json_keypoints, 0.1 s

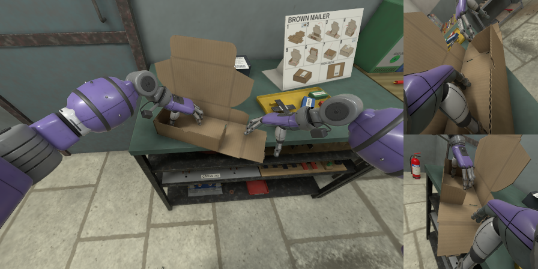R 455 -232 32, -11 20 -97, 80 61 3, 96, tips 15 -12 123, 21 106 124, 4 107 125, -13 107 122. L 577 21 15, 13 0 -99, -11 99 -2, 94, tips 15 8 124, 21 -100 125, 4 -101 125, -13 -101 122. Base. Head -5 51. Camera 159 -6 458, 63 -5 -78, -8 -100 0
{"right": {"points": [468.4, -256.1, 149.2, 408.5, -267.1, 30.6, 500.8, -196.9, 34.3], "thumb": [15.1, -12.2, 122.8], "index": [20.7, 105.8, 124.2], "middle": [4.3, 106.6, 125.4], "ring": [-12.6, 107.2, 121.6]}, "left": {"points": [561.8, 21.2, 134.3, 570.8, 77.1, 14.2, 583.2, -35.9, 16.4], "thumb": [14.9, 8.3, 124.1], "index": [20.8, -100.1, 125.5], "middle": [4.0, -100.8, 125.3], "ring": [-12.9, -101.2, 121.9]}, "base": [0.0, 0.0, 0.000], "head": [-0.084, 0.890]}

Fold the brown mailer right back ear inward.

{"right": {"points": [488.6, -284.7, 149.0, 418.4, -281.7, 35.7, 519.7, -225.1, 33.9], "thumb": [15.1, -12.2, 122.9], "index": [20.8, 105.8, 124.3], "ring": [-12.4, 106.5, 121.6]}, "left": {"points": [562.1, 23.2, 116.3, 570.4, 71.5, -3.9, 581.0, -26.8, -2.0], "thumb": [18.4, -9.2, 127.0], "index": [20.9, -99.2, 125.7], "middle": [4.6, -95.5, 127.0], "ring": [-12.8, -100.4, 121.1]}, "base": [0.1, 0.1, 0.000]}
